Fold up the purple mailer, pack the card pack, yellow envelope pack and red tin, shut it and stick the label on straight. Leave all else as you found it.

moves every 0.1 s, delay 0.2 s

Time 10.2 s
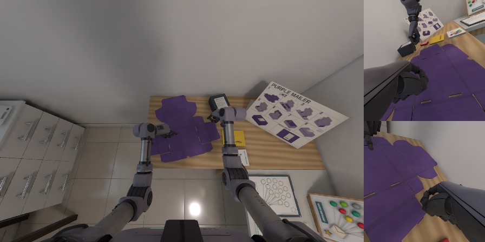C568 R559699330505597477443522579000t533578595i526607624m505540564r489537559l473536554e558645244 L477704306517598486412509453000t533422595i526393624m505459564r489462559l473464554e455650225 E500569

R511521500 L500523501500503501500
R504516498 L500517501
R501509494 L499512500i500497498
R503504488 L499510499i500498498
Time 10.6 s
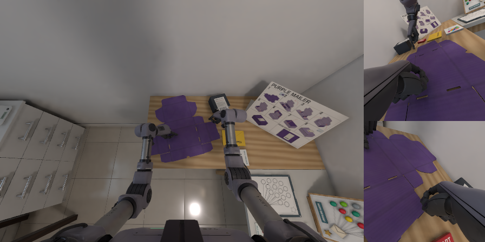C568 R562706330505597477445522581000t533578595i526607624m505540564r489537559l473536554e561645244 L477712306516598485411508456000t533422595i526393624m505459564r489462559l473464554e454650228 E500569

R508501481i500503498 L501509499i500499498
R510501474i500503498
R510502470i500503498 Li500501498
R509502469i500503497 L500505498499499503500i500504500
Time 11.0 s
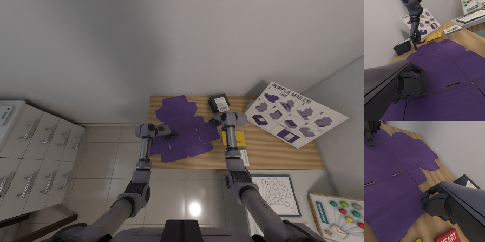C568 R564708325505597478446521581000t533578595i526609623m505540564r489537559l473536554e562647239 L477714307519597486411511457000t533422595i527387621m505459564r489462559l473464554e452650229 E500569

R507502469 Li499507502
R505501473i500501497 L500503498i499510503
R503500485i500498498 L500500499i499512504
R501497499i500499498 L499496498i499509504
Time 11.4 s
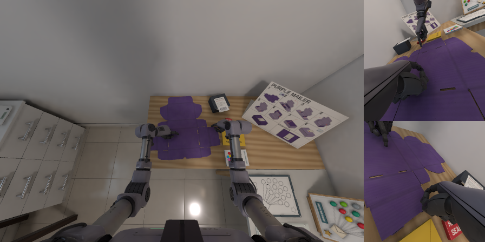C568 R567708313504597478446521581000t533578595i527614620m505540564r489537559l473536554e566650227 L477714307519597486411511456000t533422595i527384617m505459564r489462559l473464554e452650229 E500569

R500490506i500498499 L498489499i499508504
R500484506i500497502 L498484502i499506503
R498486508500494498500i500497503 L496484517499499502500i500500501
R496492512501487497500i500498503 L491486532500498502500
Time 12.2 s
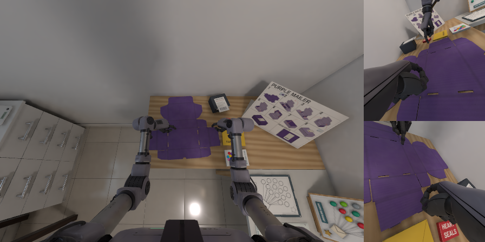C568 R567701315511597480435523572000t533578595i526609621m505540564r489537559l473536554e566649231 L473706318515598485412506454000t533422595i526391622m505459564r489462559l473464554e452647238 E500569

R494495512501484497500 L499501499
R495495512500486497500
R497496508500491498500
hold
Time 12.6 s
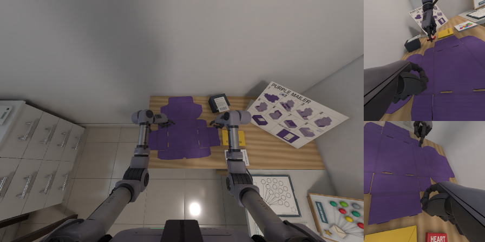C568 R565699321520597484421526555000t533578595i526610621m505540564r489537559l473536554e562647240 L472704324513598486412505453000t533422595i526390622m505459564r489462559l473464554e451645244 E500569

hold
hold
R500504502500502500500 L501513499500496500500
R499507503500503500500 L501526497500493500500
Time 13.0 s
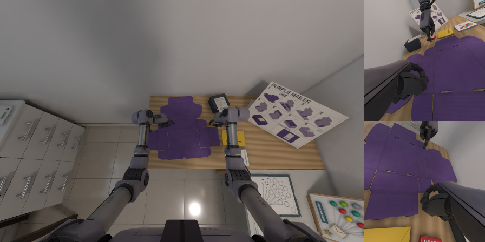C569 R565698323523596486417527549000t533578595i526610621m505540564r489537559l473536554e561646243 L472704324513598486412505453000t533422595i526390622m505459564r489462559l473464554e450645244 E500569

R499509503500503500500 L501526496500494500500
R499509503500503500500 L500517498
R499508505500503500500 L500510501i500499499
R499507504501503499500 L500511500i500501500
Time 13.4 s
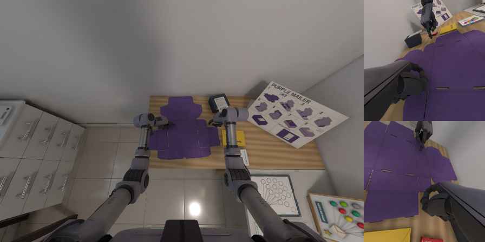C569 R564701324523596485419527551000t533578595i526610621m505540564r489537559l473536554e560645243 L472712323514598486415505447000t533422595i526390622m505459564r489462559l473464554e451646242 E500569

R500504502 Li500504501
R501502499500501500500 Li500504502
hold
Li499505502
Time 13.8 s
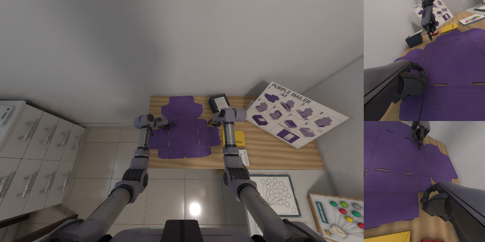C568 R564704326523596485421528555000t533578595i526610621m505540564r489537559l473536554e560645244 L472714324517598488416508447000t533422595i527384619m505459564r489462559l473464554e450646243 E500569

Li499507503
Li499508503
hold
L500506497i499509504
Li499509504
R501500499 Li499510504
Li499512505
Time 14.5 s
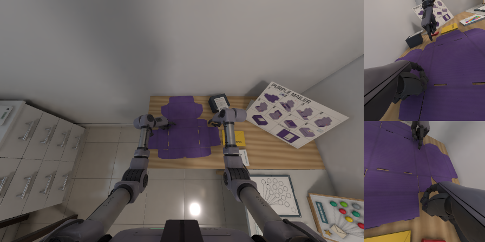C568 R564704325523596484421527555000t533578595i526610621m505540564r489537559l473536554e560645244 L472714324517598489416509447000t533422595i527385619m505459564r489462559l473464554e449646242 E500569

Li499513505
Li499513505 B500499501
R500500497 L499507497498501503500i498515505 B501497503
R500500494500501500500 L499507496i498516506 B502494506
R499500492500502500500 L498507495497502504500i498516506 B503490509
R499500490500503500500 L497507495497502504500i498517506 B503488512
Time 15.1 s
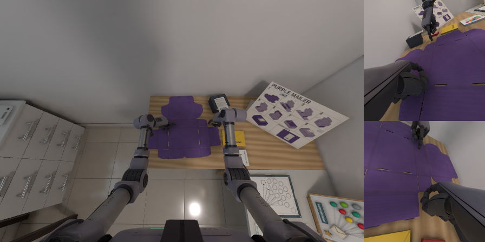C568 R564704325523596484421527555000t533578595i526610621m505540564r489537559l473536554e560646243 L472713324518598489415510448000t533422595i527386620m505459564r489462559l473464554e449646243 E500569

R499500490 L497508495498502504500i498516505 B504488513
R498500490500502500500 L496508494498502504500 B504488512
R497501492500502500500 L496508494498502505500 B503490510
R498500493500502500500 L496508495497502505500 B503492508
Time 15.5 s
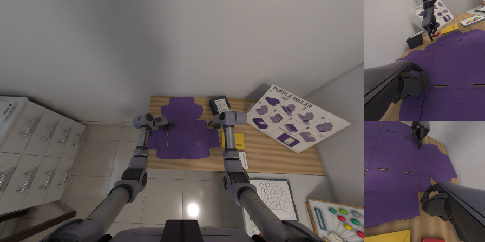C568 R564704321522596484423527557000t533578595i526610621m505540564r489537559l473536554e559647239 L472713324518598488414510450000t533422595i527388621m505459564r489462559l473464554e449646243 E500569

Li498515504 B502495505
R499500498
Li498516504
Li498517504
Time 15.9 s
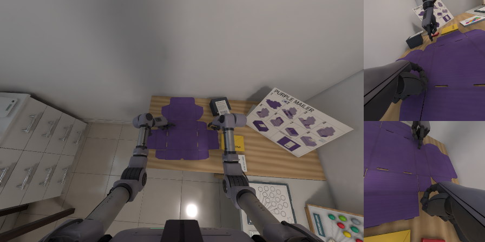C568 R563704319522596484424527559000t533578595i526610621m505540564r489537559l473536554e559648236 L471713323517598487413509452000t533422595i527388621m505459564r489462559l473464554e448645244 E500569

R500501499
Li498518505
L497508495i498518505
hold
Li498519505
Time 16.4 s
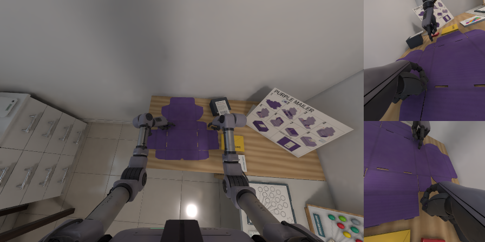C568 R563704319522596484424527559000t533578595i526610621m505540564r489537559l473536554e559648236 L471713323517598487413509452000t533422595i527388620m505459564r489462559l473464554e448645244 E500569

L497508495498500504500
hold
R500501499 L500499499499500501500i498519505
R501501500 L500494500499501503500i498520506
R500503502499501500500 L499496500498501505500
R500508502 L500505500i499511502
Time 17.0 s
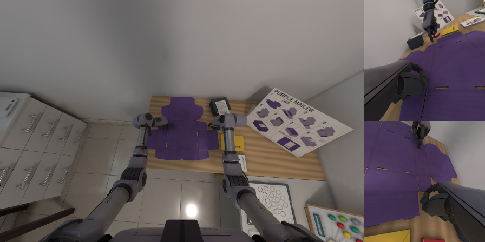C568 R563704319522596483424527559000t533578595i526610621m505540564r489537559l473536554e559648236 L472712324519598488413511452000t533422595i526398624m505459564r489462559l473464554e448645244 E500569

R498511500 L499511499i499507501
R496508499 L498515498499500503500i500504501
R495505500500500503500 L498516498i500503501
R498507499500500510500 L499516498i500502501
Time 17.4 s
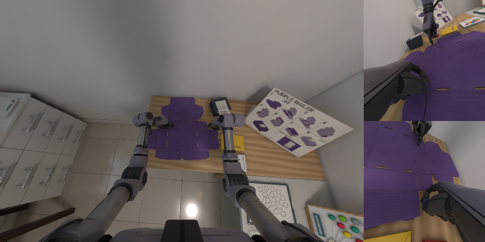C568 R563707320522596483425528560000t533578595i526609621m505540564r489537559l473536554e559648238 L472711324518598487412510453000t533422595i525403625m505459564r489462559l473464554e449645245 E500569

R501511498500500516500i500503499 Li500501500
R502513497499499519500 Li500499500
R502513497499499520500i501506498 Li500498500
R500513496499500520500i501507498 Li500498500
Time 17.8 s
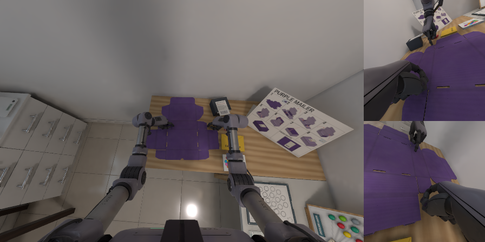C568 R562709320505599484421513560000t533578595i526604623m505540564r489537559l473536554e564647238 L472712324519597488412512455000t533422595i525401625m505459564r489462559l473464554e447645245 E500569

R498512496499500519500i501508497 Li500499500
R497510496499499519500i501509497 Li500499500
R495507497499499519500i501510497 Li500499499
R493502497499499517500i501511496 Li500499499
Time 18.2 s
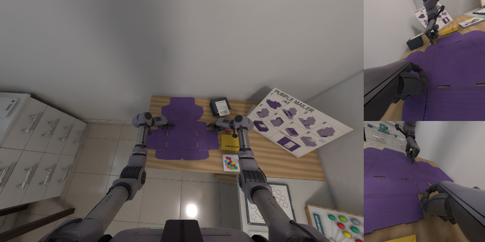C568 R562713320476596484421490560000t533578595i526604623m505540564r489537559l473536554e575644241 L471712325519598489412512454000t533422595i526394623m505459564r489462559l473464554e447645245 E500569

R490496498500499514500i501512496 Li500498499
R487490498i502516494
R482487498500498503500 Li500501501
R475487498i502517494
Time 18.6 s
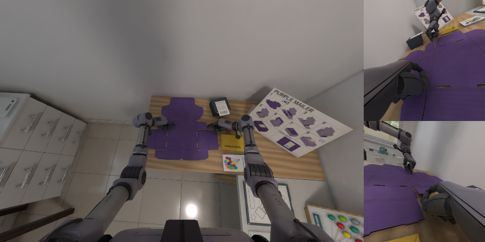C568 R560712320456588484425473561000t533578595i526601624m505540564r489537559l473536554e580640247 L472713325518598488412511453000t533422595i527388620m505459564r489462559l473464554e447645245 E500569

R478487499i501507497
R480489500
R478493500i500501499 Li499506503
R476497499i500499500 Li499507503
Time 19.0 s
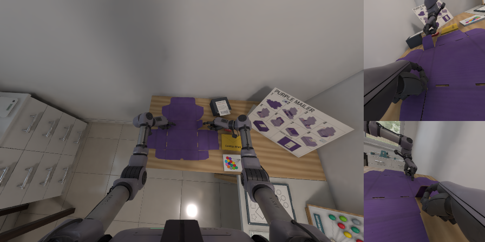C568 R551707320455588483425472560000t533578595i527618618m505540564r489537559l473536554e578643243 L471714324517598488412510453000t533422595i527385619m505459564r489462559l473464554e448645246 E500569

R476501499 Li499508503
R476506499500500499500
R477510500500500497500 Li499509503
R479513499500500496500i500499500 Li499510503
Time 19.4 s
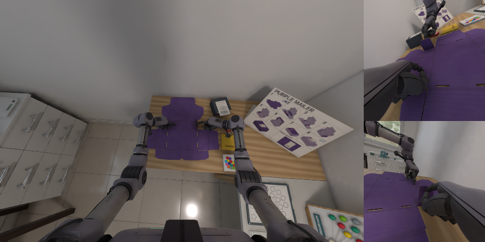C568 R540706320455588483425472560000t533578595i527617618m505540564r489537559l473536554e571645241 L472713324517598488412510453000t533422595i527386620m505459564r489462559l473464554e448645246 E500569

R484514499500500495500i500498501 Li499510504
R490515499500500495500i500497501
R494513499500500496500i500497502 L500506496i499510504
R498507499i500496502 L500502496i499512504
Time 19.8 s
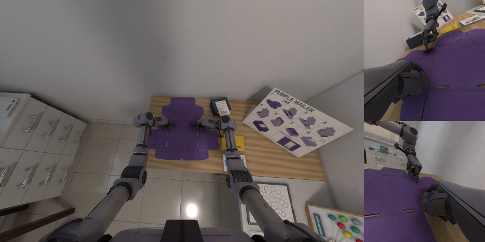C568 R532711320460590483423477560000t533578595i527616619m505540564r489537559l473536554e563646241 L472713325517598488412510453000t533422595i527387620m505459564r489462559l473464554e448645246 E500569

Ri500495502 L496494496
R500501499i499494503 L485480497i499511504
Ri499494503 L472471499499500505500
Ri499493503 L463475501499500510500i500496499
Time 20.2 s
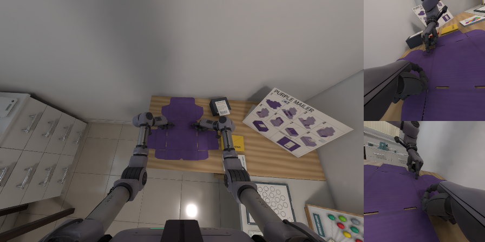C568 R531714320462591483423479560000t533578595i527613620m505540564r489537559l473536554e560646242 L470711324516598487412508453000t533422595i526396623m505459564r489462559l473464554e448645245 E500569

L459484500499500515500i501492497
L459490499500500517500
L460492500500500518500i500496498
Ri500496501 L461493500500500518500
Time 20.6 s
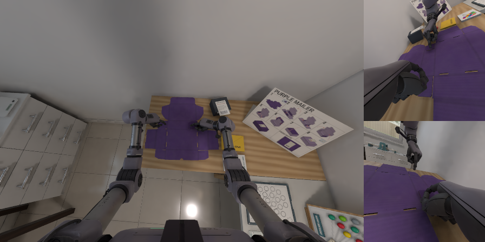C568 R531713320462591484423478560000t533578595i526611622m505540564r489537559l473536554e560646242 L454701324500599486412493452000t533422595i526393622m505459564r489462559l473464554e443646243 E500569

L468494500500500515500
L482497499500500509500
hold
hold
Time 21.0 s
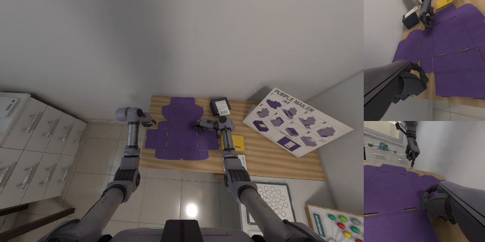C568 R531714320461591484423478560000t533578595i527611621m505540564r489537559l473536554e560646242 L438698324477596487416474452000t533422595i526390621m505459564r489462559l473464554e441646243 E500569

hold
Ri500495501
hold
L501501500
Ri499494502
hold
R501502498i499493502
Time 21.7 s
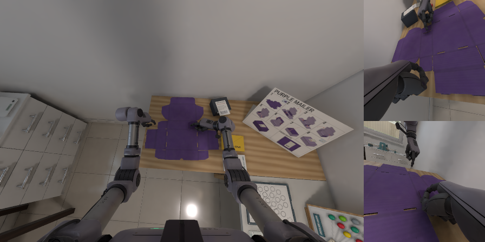C568 R531714320462591484423478560000t533578595i527611621m505540564r489537559l473536554e560646242 L438699324476596487417472452000t533422595i526390621m505459564r489462559l473464554e441646243 E500569

hold
Ri499493503 L500501499
R501505498i499493503 L500509500499501500500
R502507498 L500519501
R501510498i499494502 L501521501500501500500
R501512498 L501516500
R501513499 L502509500
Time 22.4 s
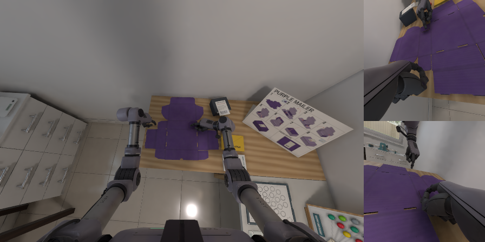C568 R531714320461591484423477559000t533578595i527611621m505540564r489537559l473536554e561646242 L438703324476596486416472453000t533422595i526390621m505459564r489462559l473464554e441645244 E500569

L503504501501500499500
R499510499i499489504 L503506500500500494500
Ri499486506 L501510499499500487500i500499500
Ri498484506 L498513498499500482500
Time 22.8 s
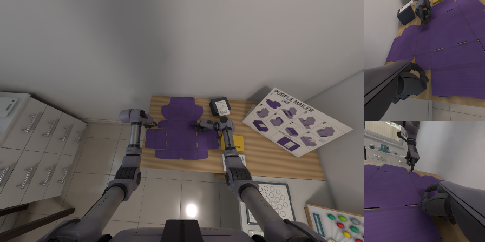C568 R531715320459590485423475559000t533578595i527616619m505540564r489537559l473536554e562645243 L439707325477596487415474454000t533422595i526392622m505459564r489462559l473464554e442645244 E500569

Ri498483506 L498514497499500481500
Ri498485506 L499514496499500481500i501494498
Ri498484506 L501513496498500482500i501493498
Ri498483506 L502512497498500481500i501492498
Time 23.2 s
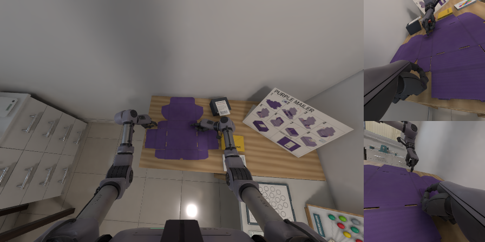C568 R531715321458590486423474558000t533578595i527615619m505540564r489537559l473536554e562645243 L440710325501599487411495454000t533422595i526396623m505459564r489462559l473464554e432643247 E500569

Ri498482506 L504510497499500481500i501491497
R500510496496501494500i498482505 L507505497499501483500i501490497
Ri498481505 L509501497499501484500i501489496
L512494498500501489500
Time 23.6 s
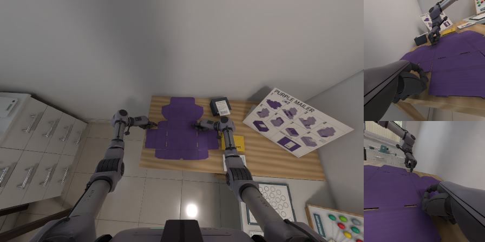C568 R531715321458590486423473558000t533578595i527614620m505540564r489537559l473536554e562645243 L440714325529595486414519453000t533422595i526396623m505459564r489462559l473464554e424638254 E500569

R501511496i498481505 L515488498i502486495
R501509495i498482505 L521487497i502483495
R501505495i498481505 L528487496i502482494
R501503495 L526488498i501489494
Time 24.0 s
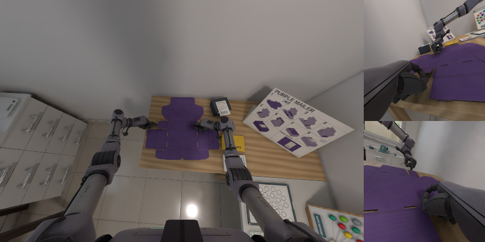C568 R531715321458590486424473559000t533578595i527612620m505540564r489537559l473536554e562645243 L442711325543589486418532453000t533422595i525400624m505459564r489462559l473464554e422634259 E500569

R500501496 L522491498i500497498
R500502496i498482505 L524495499i501494496
L526499498i500498498
Ri499486504 L526504498i501495496
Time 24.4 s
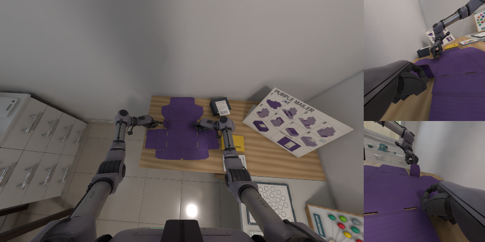C568 R531714321460590485423476560000t533578595i526608622m505540564r489537559l473536554e561646242 L453706324543589486417532454000t533422595i527385620m505459564r489462559l473464554e427640251 E500569

Ri499487503 L526508498500500501500i500499498
Ri499487503 L523512498500500503500i500499497
L519515498500500505500i501495495
Ri499488503 L513515498500500505500i501494494
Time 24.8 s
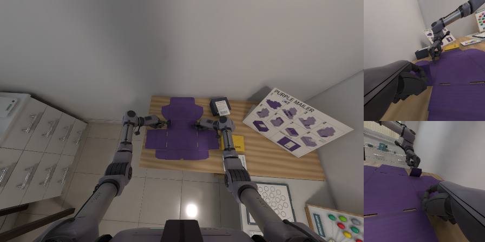C568 R531713321461591485423477560000t533578595i526606623m505540564r489537559l473536554e561646242 L464707324543589486417532454000t533422595i527386621m505459564r489462559l473464554e434642249 E500569

R502505495 L510515499500500505500i500497497
R506493495498500496500i499489503 L505513499i500501500
R513477494498501494500 L503510499i499506502
R521468497499501492500i500498500 Li500503502
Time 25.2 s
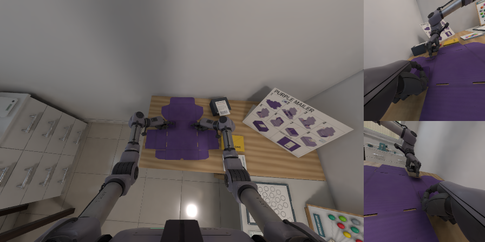C568 R531713321461591485423477560000t533578595i526606623m505540564r489537559l473536554e561646242 L470714324536592486415526454000t533422595i527381615m505459564r489462559l473464554e440643250 E500569

R528468499500500490500i501507498 L500501499i500504503
R535474499500500487500i501512496 L500490499500500503500i499505503
R539481498499500485500i501510497 L499477499500500506500i499506503
R536489491500496485500i501507498 L498470499499500507500i500504502
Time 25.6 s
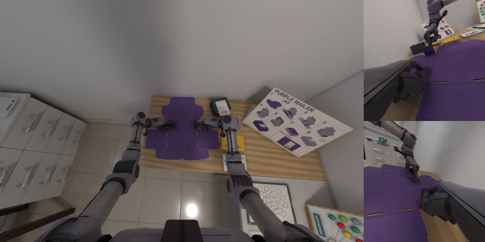C568 R540702319471594484422486561000t533578595i525599625m505540564r489537559l473536554e564648236 L471716324536592486415526454000t533422595i527382616m505459564r489462559l473464554e440642251 E500569

R530495482501492485500 L497468500499500506500i500503502
R526499470502491485500 L498467494500500506500i500503502
R521500462502492486500 L499471485500500507500
R514502455500495488500 L500481471500500506500i500501501
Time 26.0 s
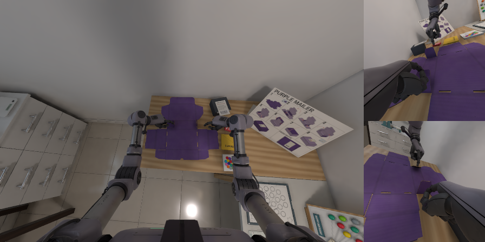C568 R556696315494599484418504557000t533578595i526610622m505540564r489537559l473536554e569648232 L469704324528595486413519453000t533422595i527388619m505459564r489462559l473464554e442645244 E500569

R506504451500498491500 L501492459500501504500
R500505449500499493500 L501500451499501502500
R499505448499499493500 L502502449499500502500
R499504451499500493500 L502501451499500502500
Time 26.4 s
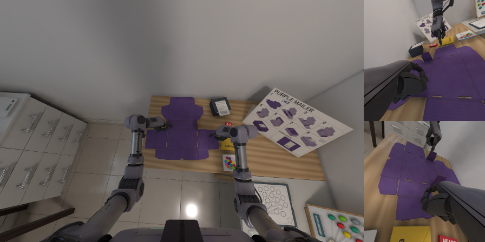C568 R563696297512598486415517550000t533578595i526610621m505540564r489537559l473536554e569651215 L469695313520597487412512454000t533422595i526390621m505459564r489462559l473464554e446650231 E500569

R499504453499500493500 L502500453500500502500
R500503466 L502501451500501502500
R500502486 L502503452499501503500
R501500500500500499500 L503514463
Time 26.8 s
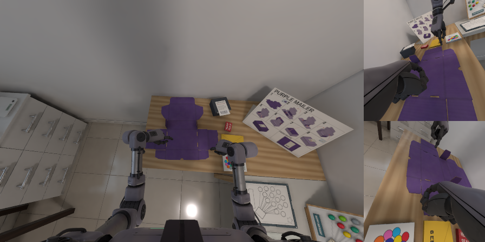C568 R563698275522596486417526550000t533578595i526610621m505540564r489537559l473536554e563650194 L469695291517598486412509453000t533422595i526390621m505459564r489462559l473464554e449652210 E500569

L503528476500500501500
L501524487
L501510495
hold
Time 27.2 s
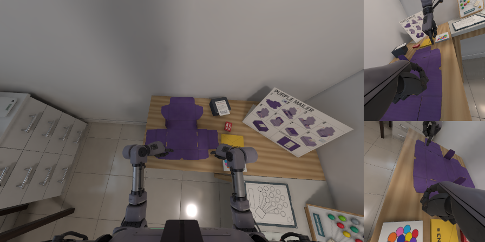C568 R563698272524596486418528550000t533578595i526610621m505540564r489537559l473536554e562649191 L470701275514598486412506454000t533422595i526390621m505459564r489462559l473464554e453650195 E500569

hold
hold
hold
L500500501
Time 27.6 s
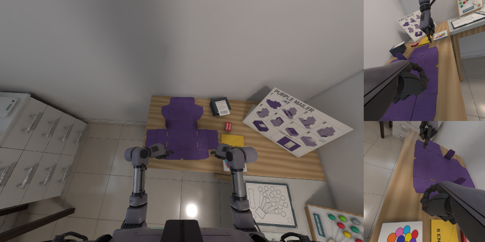C568 R563699272524596486418528550000t533578595i526610621m505540564r489537559l473536554e562649191 L470704274514598486412506454000t533422595i526390621m505459564r489462559l473464554e453650193 E500569

R499501501
L499500501
hold
hold
hold
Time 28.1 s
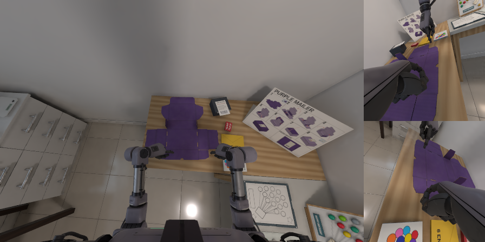C568 R563699272524596486418528550000t533578595i526610621m505540564r489537559l473536554e562649191 L470704274514598486412506454000t533422595i526390621m505459564r489462559l473464554e453650194 E500569

R501510502 L502513500500499500500
R503519503500499501500 L503526500
R502520502 L502525499
R500515501 L500516500
